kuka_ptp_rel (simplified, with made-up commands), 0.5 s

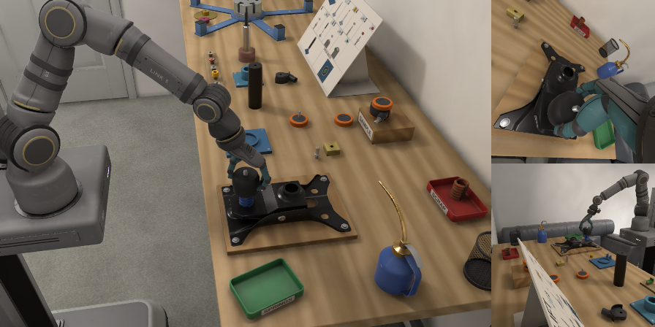R joints -37 28 -51 107 29 32 -3, 511 -50 124, -19 11 -98, 89 -39 -22, 57, tips 13 5 104, 20 75 105, 6 74 105. Torso joints 571. Base. Camera 396 -820 817, 11 76 -64, 99 -15 -1

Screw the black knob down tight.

PTP_REL {A1 -5.93, A2 23.75, A3 -15.17, A4 -16.36, A5 3.10, A6 32.58, A7 65.43}
GRIP(42.1)
